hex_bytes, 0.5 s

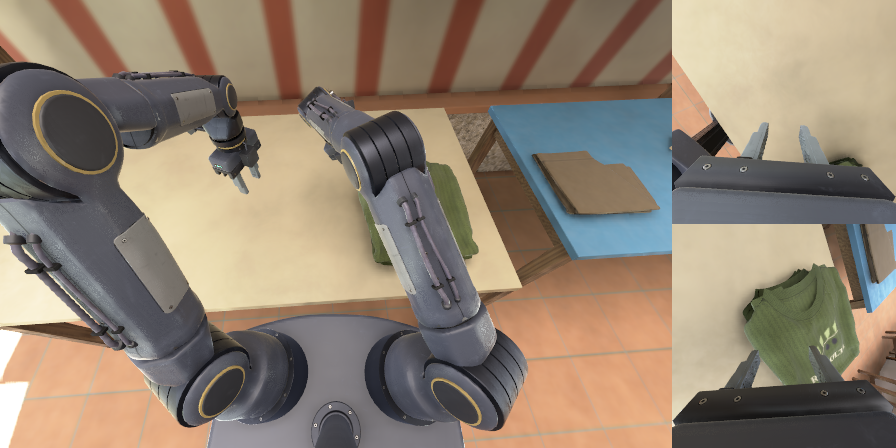R 81 567 531, 55 84 0, 79 -52 -32, 70. L -212 511 432, 3 100 -1, 40 0 92, 44. Base. Camera 733, 0 86 52, 100 0 0

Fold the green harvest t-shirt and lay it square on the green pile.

7DF60C87368B87F5505DC8817CA80280C8339019A7800800800
